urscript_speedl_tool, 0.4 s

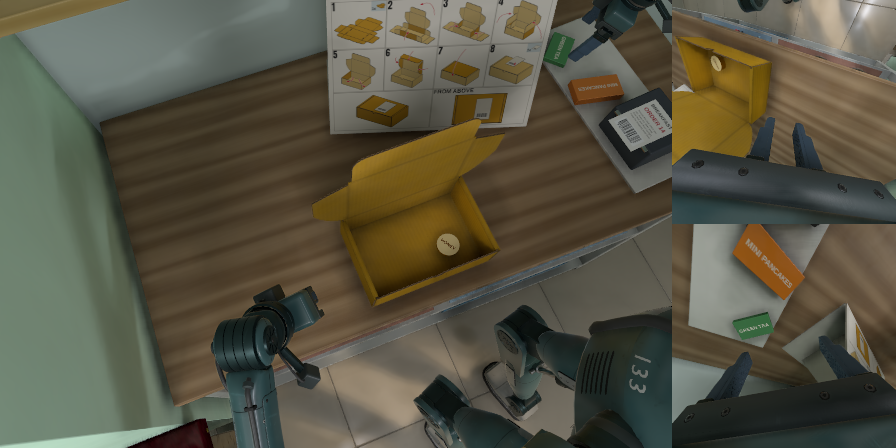R 494 838 693, -26 96 8, -43 -4 -90, 93. L -52 809 152, 26 88 40, -86 40 -32, 26. Base. Camera 1793, 0 94 33, 100 0 0

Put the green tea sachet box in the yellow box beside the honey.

speedl(in_tool([-0.017, -0.130, 0.008, 0.05, -0.08, 0.01]), a=5) # right
rq_move(38) # right
speedl(in_tool([0.000, 0.000, 0.000, 0.00, 0.00, 0.00]), a=5) # left
rq_move(194) # left
set_base([0.000, 0.000, 0.000])
